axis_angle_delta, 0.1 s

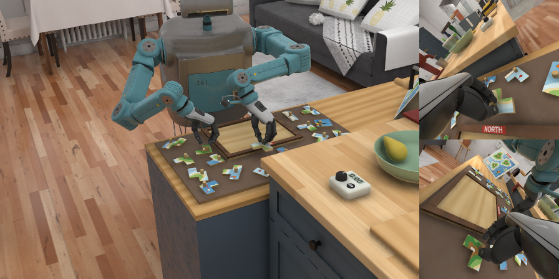R 538 -106 61, 0 0 -100, 17 98 0, 18, tips 16 30 124, 24 64 125, 6 63 125. L 625 84 78, 0 0 -100, -74 -67 0, 5, tips 16 -36 124, 24 -56 125, 7 -56 125. Base. Camera 2191 -370 968, -87 15 -48, 20 98 -6

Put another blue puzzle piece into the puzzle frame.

right position: 0.0 0.0 0.0; rotation: -0.99 0.00 -0.16 0.1; thumb: 0.0 0.0 0.0; index: -0.1 0.0 0.0; middle: 0.0 0.0 0.0
left position: -2.1 3.2 0.2; rotation: -0.01 0.03 -1.00 19.0; gripper: 0.0; thumb: 0.0 -0.4 -0.1; index: 0.0 0.1 0.0; middle: 0.0 0.2 -0.1
